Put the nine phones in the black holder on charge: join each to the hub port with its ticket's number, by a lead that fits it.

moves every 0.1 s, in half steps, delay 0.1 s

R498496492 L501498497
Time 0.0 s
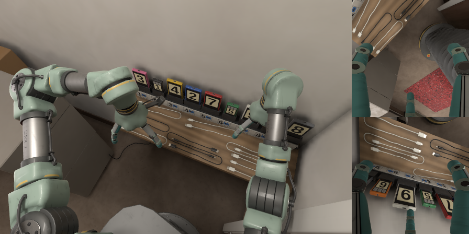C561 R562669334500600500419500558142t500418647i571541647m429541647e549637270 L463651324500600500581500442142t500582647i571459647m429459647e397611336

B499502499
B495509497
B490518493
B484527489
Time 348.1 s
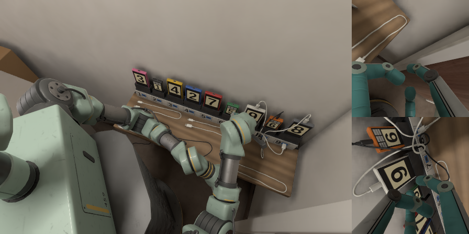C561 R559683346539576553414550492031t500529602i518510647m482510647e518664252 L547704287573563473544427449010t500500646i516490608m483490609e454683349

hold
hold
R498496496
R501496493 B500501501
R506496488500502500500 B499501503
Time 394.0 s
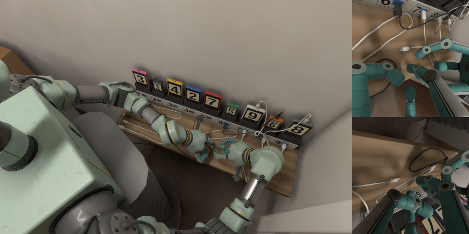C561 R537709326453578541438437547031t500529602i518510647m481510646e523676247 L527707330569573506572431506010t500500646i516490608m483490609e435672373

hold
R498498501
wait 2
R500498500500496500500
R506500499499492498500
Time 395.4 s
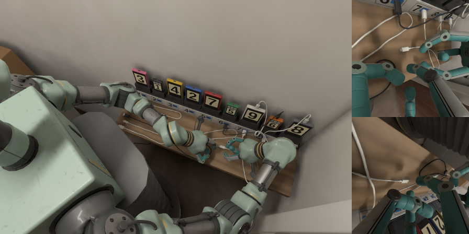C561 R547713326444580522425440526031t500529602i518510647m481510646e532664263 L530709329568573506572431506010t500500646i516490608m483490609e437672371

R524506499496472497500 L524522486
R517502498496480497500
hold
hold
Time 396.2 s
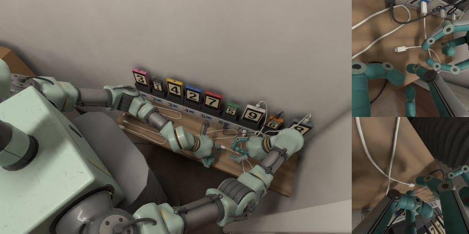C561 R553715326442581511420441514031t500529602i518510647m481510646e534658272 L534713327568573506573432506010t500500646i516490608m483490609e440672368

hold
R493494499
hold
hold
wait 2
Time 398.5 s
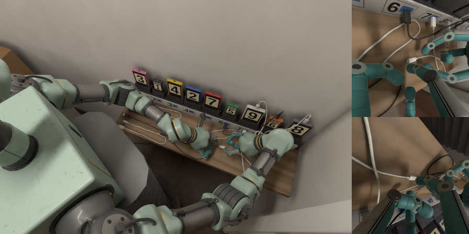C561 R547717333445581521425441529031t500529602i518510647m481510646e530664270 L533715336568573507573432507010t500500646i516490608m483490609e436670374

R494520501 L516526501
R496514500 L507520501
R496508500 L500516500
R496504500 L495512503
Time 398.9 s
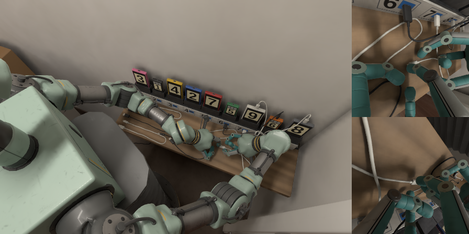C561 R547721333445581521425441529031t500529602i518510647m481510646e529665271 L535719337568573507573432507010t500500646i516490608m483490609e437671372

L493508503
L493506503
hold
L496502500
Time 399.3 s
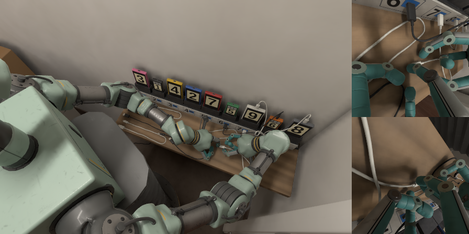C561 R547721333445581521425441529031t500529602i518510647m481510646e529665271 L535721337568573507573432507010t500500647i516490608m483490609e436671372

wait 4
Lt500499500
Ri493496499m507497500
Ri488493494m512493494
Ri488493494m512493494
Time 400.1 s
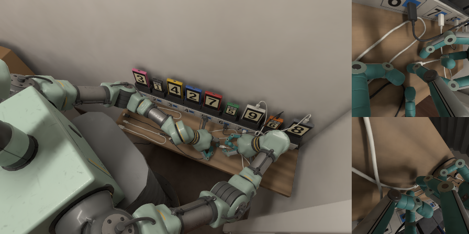C561 R547721333445581521425441529027t500529602i515509646m484509646e529665271 L534721337568573507573432507010t500500647i516490608m483490609e436671372

Ri488493493m512493493
Ri489494492m511494492
Ri488495492m512495492
hold
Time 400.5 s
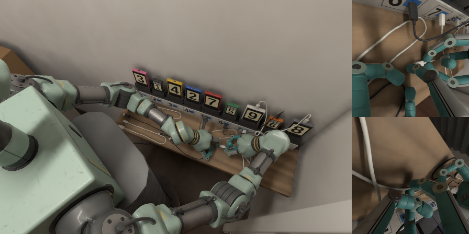C561 R547721333445581521425441529013t500529602i507501641m492501641e529665271 L534721337568573507573432507010t500500647i516490608m483490609e436671372

Rm511498494
Rt500499498m511499494
Ri489499494
Rt500499498
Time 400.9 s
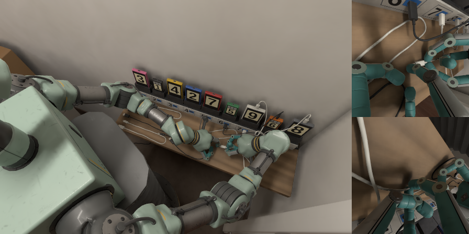C561 R547721333445581521425441529013t500528601i507500640m492501640e529665271 L534721337568573507573432507010t500500647i516490608m483490609e436671372

hold
hold
L496494500
L491488500
R497494499 L484480499
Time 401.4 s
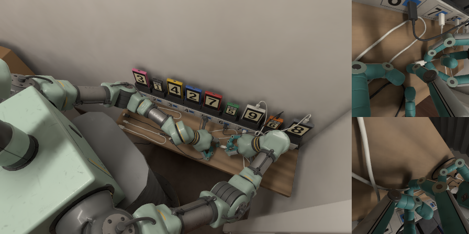C561 R547721333445581521425441529012t500528600i507500640m492501640e529665271 L534721337568573507573432507010t500500647i516490608m483490609e436671372

R497492499 L477470498
R497486499 L465458497
R496482500 L458448496
R495474498 L459448498
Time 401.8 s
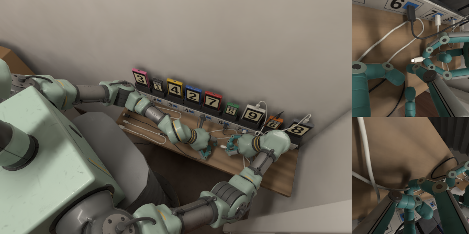C561 R547720333445581521425441529012t500528600i507500640m492501640e529665271 L530715337568573507573432507010t500500647i516490608m483490609e434671375

R495470498 L465456497
R496468497e502498499 L478472500
R497468499e503496501
R497474499e502496504
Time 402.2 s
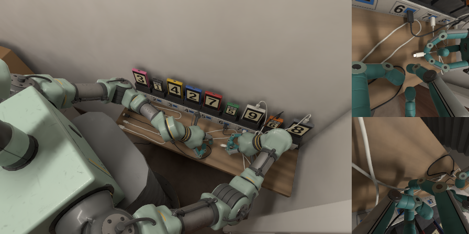C561 R547716333445581521425441529012t500528600i507500640m492501640e530665270 L526710336568573507573432507010t500500647i516490608m483490609e432671377

R497480499
hold
L497496499
hold
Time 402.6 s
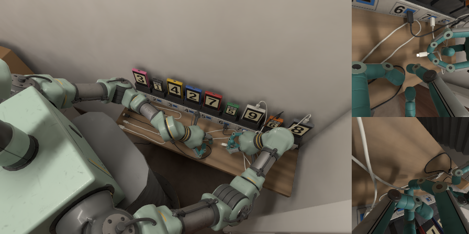C561 R547713333445581521425441529012t500527600i507500640m492501640e530664269 L526710336568573507573432507010t500500647i516490608m483490609e432671377

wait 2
R495484494 L494494505504500498500
R492470488 L490490511510498497500
R488448484502498495500 L482484522519494498500
R481434485503492492500 L474476533530492497500
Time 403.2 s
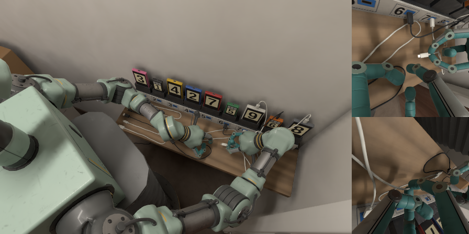C561 R546711332445581521424441529012t500528600i507500640m492501640e531664266 L525709337568572509572431506010t500500647i516490608m483490609e431671377

R479430493506484486500 L466470541537490498500
R476436505508476480500 L463468547543490497500
R476444520511470477500 L462466550545488496500
R478450528511466472500 L462466554547488495500
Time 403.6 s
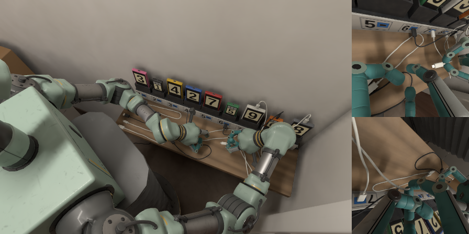C561 R544701331451585520417447520012t500528600i507500640m492501640e534662262 L520705344568568527571430495010t500500647i516490608m483490609e429672377

R478454533513464472500 L462464554547488495500
R479454535512464470500 L463464551547488497500
R479456535512464470500 L463464551546488498500
R479454535514464469500e505482529 L462464550545488496500
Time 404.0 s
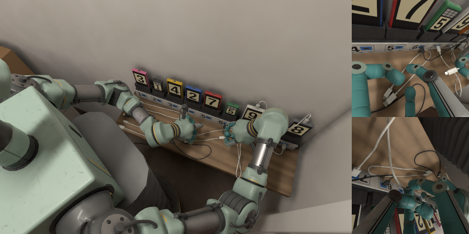C561 R541694337461591517408461500012t500528600i507500640m492501640e535660266 L514700354567557548571432482010t500500647i516490608m483490609e427675376

R479456535514464469500e504482527 L461466552545488496500
R476456534514464469500 L461466552547488495500
R479456535514464469500e504480527 L462466554547488497500
R478456533512464470500e508478525 L463466551547488495500
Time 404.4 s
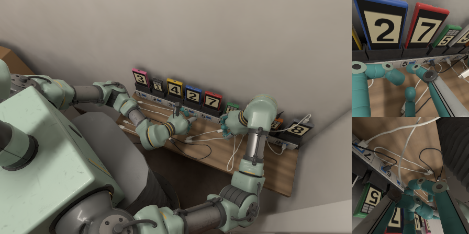C561 R538688342474595517405478478012t500528600i507500640m492501640e536657270 L508694363565541564571436470010t500500647i516490608m483490609e423676377

R478456533512464470500e506478526 L464468550545488496500
R478456533512464470500 L466472545540490496500
R478456533514464469500 L474476537532492498500
R478456533514464469500e497486530 L479480526523494498500
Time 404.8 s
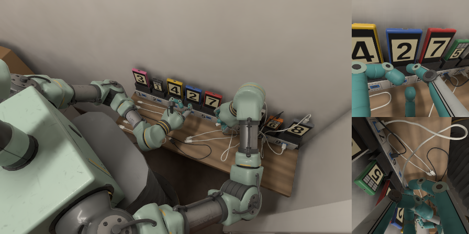C561 R536681348487597520409496458012t500527600i507500640m492501640e536654274 L503689371561523576572444459010t500500647i516490608m483490609e420675379

R478458533514464469500e501484524 L487488515
R480456532514464469500
R480458532514464469500
R480458532513464472500
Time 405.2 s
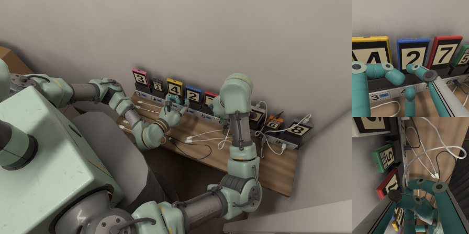C561 R533675353499597526421515441012t500528600i507501640m492501640e536652278 L501687374559516579572446456010t500500647i516490608m483490609e420675380

R480456532512464470500
R480456532514466469500e490494529
R478458533514464469500e494490525
R480458532514464469500
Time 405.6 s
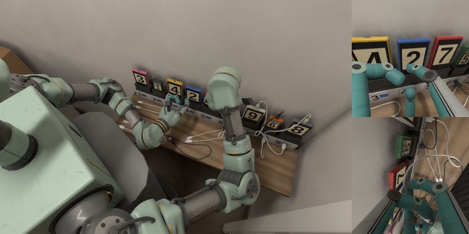C561 R530668359509594534438532429012t500528600i507501640m492501640e535650282 L501687374559516579572446457010t500500647i516490608m483490609e420675380

R480458532512464470500
R481460534513466472500
R486472536512470474500
R494486538509476478500
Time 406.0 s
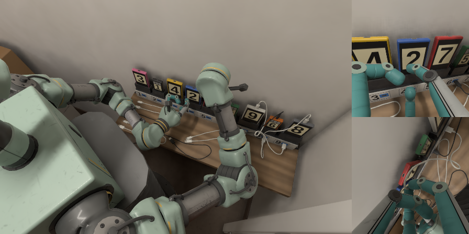C561 R528662365517589543459546421012t500528600i507501640m492501640e533650286 L501687374559516579572446457010t500500647i516490608m483490609e420675380

R500500538506484486500
R504508531505490491500e468524522
R502508519e476520514
hold
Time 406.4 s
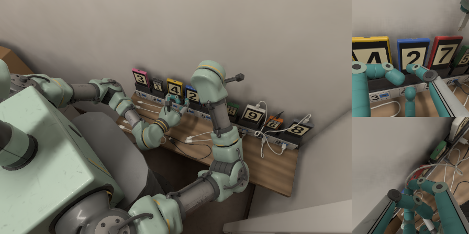C561 R528662371520586548471552419012t500528600i507501640m492501640e529654289 L501687374559517579572446457010t500500647i516490608m483490609e420675380

hold
hold
hold
hold
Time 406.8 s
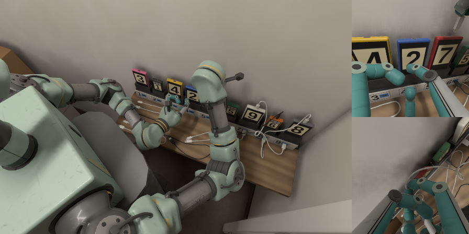C561 R528662372520585548472552420012t500528600i507501640m492501640e528655289 L501687374559517579572446457010t500500647i516490608m483490609e420675380

R499496498
R501496497 L499496498
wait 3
L499498498
hold
hold
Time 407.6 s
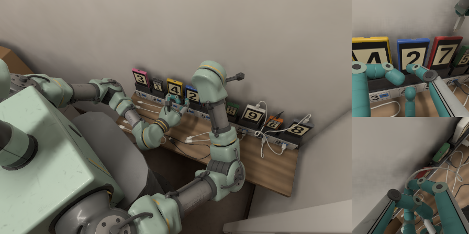C561 R529662372520585548471552420012t500528600i507501640m492501640e528655289 L501687374559517579572446457010t500500647i516490608m483490609e420675379

R500498504497500499500 L507496497503500501500
R503500512497498499500 L517494494504498500500
R504504518496496500500 L533490491509496500500
R506506517 L549488487513492500500
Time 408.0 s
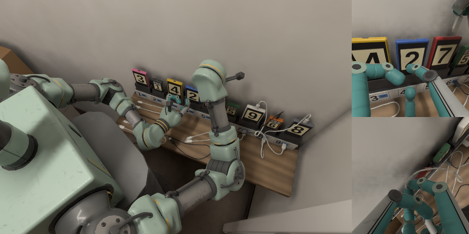C561 R529663373520586547472551419012t500528600i507501640m492501640e528654290 L503687373559515579573447456010t500500647i516490608m483490609e422675378

R503506512 L563486483517492503500
R501506506 L573484480519490502500
L576482479519490502500
L575482481519490502500
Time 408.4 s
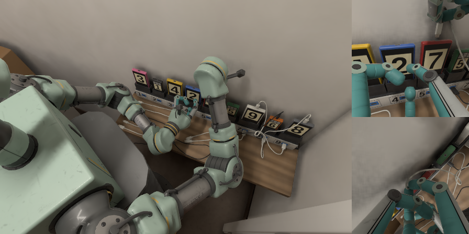C561 R530664375519586547473550418012t500528600i507501640m492501640e527654291 L513685371555509583575452455010t500500647i516490608m483490609e433674371

L566484486517492503500
L554486492514494502500
L538490500510496502500
L522494505
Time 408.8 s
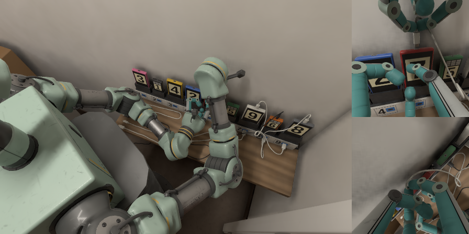C561 R530665375519586547473550418012t500527600i507501640m492501640e527654291 L524682369551501586578457455010t500500647i516490608m483490609e443672364

L511496510
L507496510502500499500
L503496510
hold
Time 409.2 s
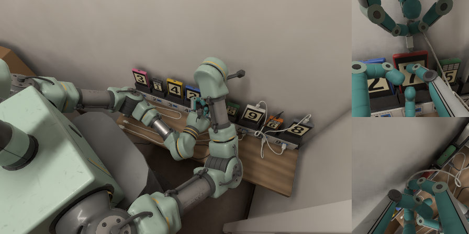C561 R530665375519586547473550418012t500528600i507501640m492501640e527654291 L526682371550500586579458454010t500499646i516490608m483490609e444670364

L499498507t500501501
Lt500502501
Lt500503501
hold
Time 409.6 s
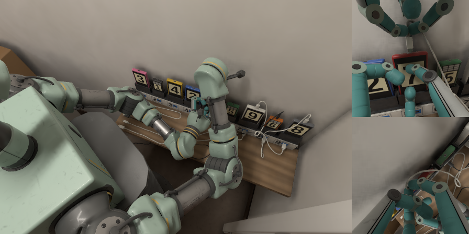C561 R530664375519586547473551418012t500528600i507501640m492501640e527654291 L527682371550499586578458454011t500498646i516490608m483490609e444670365

Lt500503502
Lt500503502
hold
Lt500504503
R496498502
Lt500505503
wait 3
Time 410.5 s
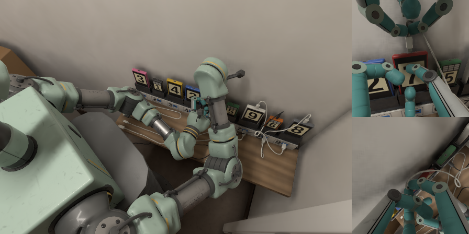C561 R530665375519586547473551418012t500528600i507501640m492501640e527654292 L526682371550499586578458454011t500499646i516490608m483490609e444670365

R496500500 Lt500506503
hold
hold
hold
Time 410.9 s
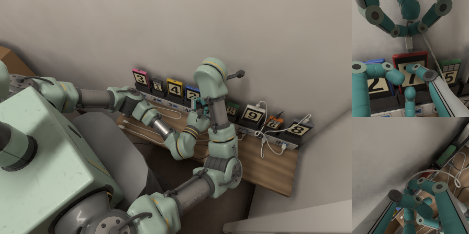C561 R530665375519586547473550418012t500528600i507501640m492501640e526654292 L526682371550499586578458454010t500500646i516490608m483490609e444670365

hold
hold
R500498500
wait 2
Lt500505503
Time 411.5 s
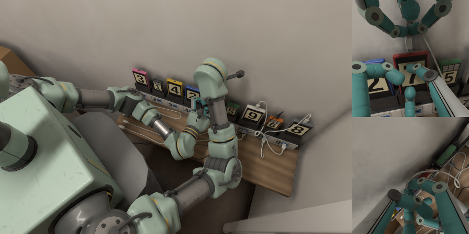C561 R530665375519586547473551418012t500528600i507501640m492501640e526654292 L526682371550499586578458454010t500500647i516490608m483490609e444670365

hold
hold
hold
R500498500
hold
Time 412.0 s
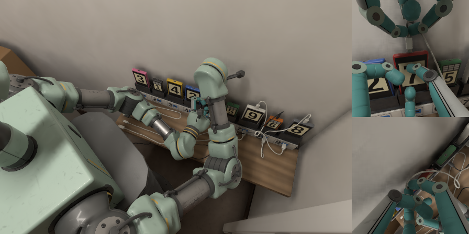C561 R530665375519586547473551418012t500528600i507501640m492501640e526654291 L526682371550499586578458454010t500500647i516490608m483490609e444670365

hold
hold
hold
R497500499
R497502499
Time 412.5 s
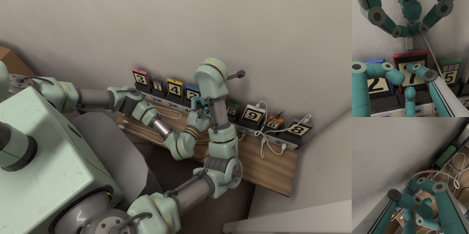C561 R530665375519586547473551418012t500528600i507501640m492501640e527654291 L526682371550499586578458454010t500500647i516490608m483490609e444670365

R497504499
R497508499
R497510499
R497512499
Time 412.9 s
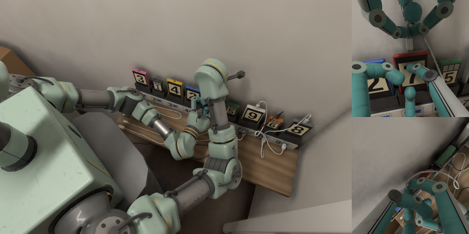C561 R530666375519586547473551418012t500528600i507500640m492500640e526655291 L526682371550499586578458454010t500500647i516490608m483490609e444670365

R497514499
R495516498
R495516498m510502496
R496516500t500500501i489503497
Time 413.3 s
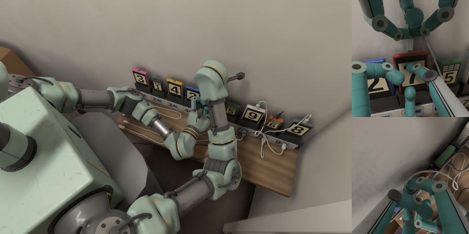C561 R530667375520586547473551418013t500528600i507497638m493497639e526656290 L526682371550499586578458454010t500500647i516490608m483490609e444670365

Rm509504497
Rt500501502i490504498
R494514501t500500501m509505498
hold
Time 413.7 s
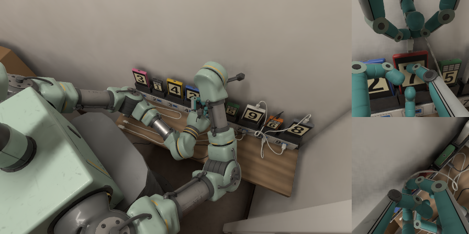C561 R530667375520586547473551419013t500528601i507496638m493496638e526656290 L526682371550499586578458454010t500500647i516490608m483490609e444670365

hold
Lt500506503
hold
R495512503
R495510503
R495506503
R495502503e494504505
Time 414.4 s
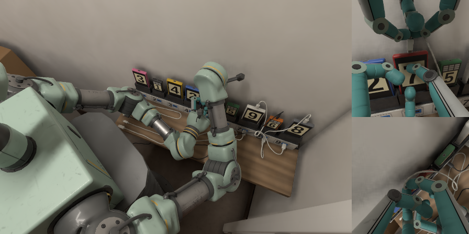C561 R530667375520586547473551419013t500528601i507496638m493496638e526656290 L526682371550499586578458454010t500500647i516490608m483490609e444670365

R495498504
R495492504
R497488504t500500497
R497486504
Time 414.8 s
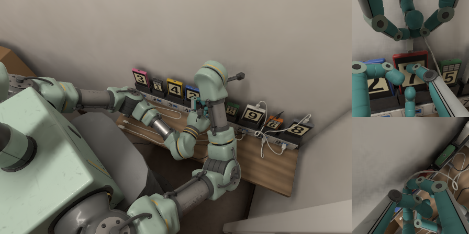C561 R530666375519586547473551418012t500528601i507498640m492499640e526656291 L526682371550499586578458454010t500500646i516490608m483490609e444670365

R497486504i490500495m510501495
R496488502i489499495m511499494 Lt500507503
R498490501t500500501i489498494m512499494
Rm512499493
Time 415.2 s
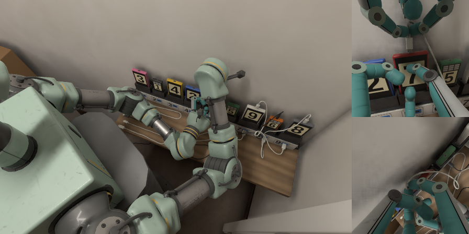C561 R530665375519586547473550418012t500528598i507500640m492501641e527654292 L526682371550499586578458454010t500500646i516490608m483490609e444670365

Lt500506504
hold
hold
R497498499
